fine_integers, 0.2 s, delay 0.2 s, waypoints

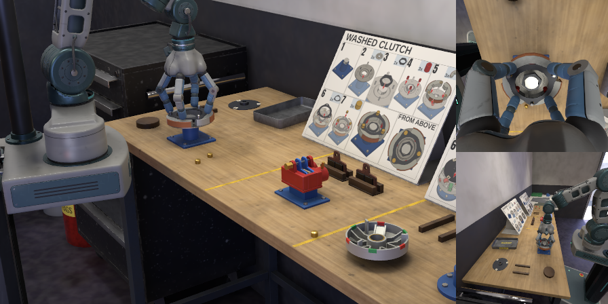R 366 224 93, 1 0 -100, 87 -49 1, 85, tips 0 -52 157, 52 0 157, 0 52 157, -51 0 157. Base. Camera 27 -1599 654, 22 91 -35, 97 -25 -5
36632,22417,9268,27096,15887,151,8511,0,-5231,15744,5187,0,15723,0,5181,15728,-5128,0,15724,0,0,0

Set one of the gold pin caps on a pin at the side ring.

36632,22417,11268,27115,15940,89,6310,0,-4088,15763,4081,0,15720,0,4071,15717,-4032,0,15723,0,0,4
